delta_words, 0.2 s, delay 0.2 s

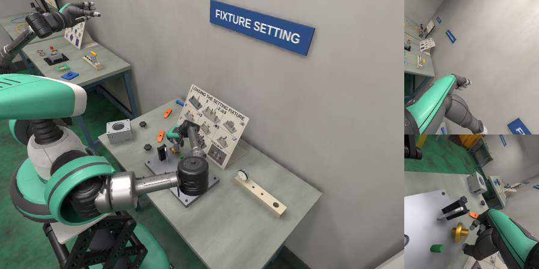R -127 851 841, 11 96 26, -88 -3 47, 21, tips 15 22 125, 15 71 125, 6 43 75, -10 41 66, -22 39 60. L -424 270 1007, 87 10 47, 47 4 -88, 96, tips 15 12 123, 21 -106 124, 4 -106 125, -13 -107 122, -28 -104 102. Base. Camera 963, 0 68 73, 100 0 0

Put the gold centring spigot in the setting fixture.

R left 16 down 5 away 22 tipnear 5 ccw 14 open 1t500500500i500500501m500500500r500500500l500500500 L right 0 B500500500
